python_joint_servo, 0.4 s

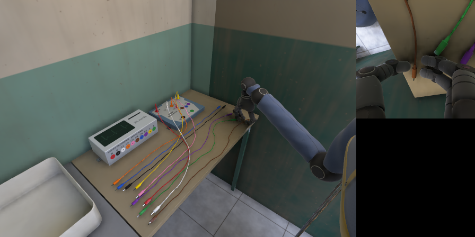R joints 4 7 29 105 -6 -112 0, 565 -571 8, -6 -9 -99, 91 -41 -2, 20, tips 0 -22 158, 15 20 161, -15 20 160. Torso joints 931. Base. Camera 309 452 778, 48 -64 -60, -81 -59 -2
arm.servo_j([0.062, 0.115, 0.511, 1.829, -0.105, -1.951, 0.005])
arm.gripper.move(0.020)
arm.move_thumb(0.000, -0.022, 0.158)
arm.move_index(0.015, 0.020, 0.161)
arm.move_middle(-0.015, 0.020, 0.160)
torso.move(0.931)
base.move(0.000, 0.000, 0.000)

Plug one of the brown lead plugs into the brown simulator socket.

arm.servo_j([0.061, 0.116, 0.526, 1.822, -0.106, -1.943, -0.010])
arm.move_index(0.015, 0.020, 0.160)
arm.move_middle(-0.015, 0.021, 0.160)
